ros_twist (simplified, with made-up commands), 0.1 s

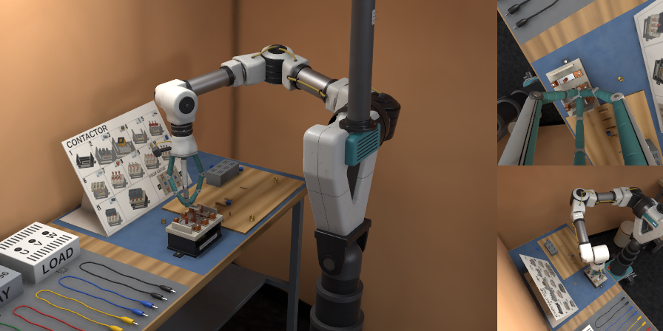R 466 57 945, -7 2 -100, 65 -75 -6, 5, tips 0 -11 198, 5 2 199, -9 5 198. Base. Camera -694 1411 1886, 52 -74 -42, -81 -58 2

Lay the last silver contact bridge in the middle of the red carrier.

twist: {linear: {x: 0.000, y: 0.000, z: 0.000}, angular: {x: 0.00, y: 0.00, z: 0.00}}
gripper: {position: 0.000}
thumb: {thumb_x: 0.000, thumb_y: 0.000, thumb_z: 0.000}
index: {index_x: 0.000, index_y: 0.000, index_z: 0.000}
middle: {middle_x: 0.000, middle_y: 0.000, middle_z: 0.000}
cmd_vel: {linear: {x: 0.000, y: 0.000}, angular: {z: 0.00}}
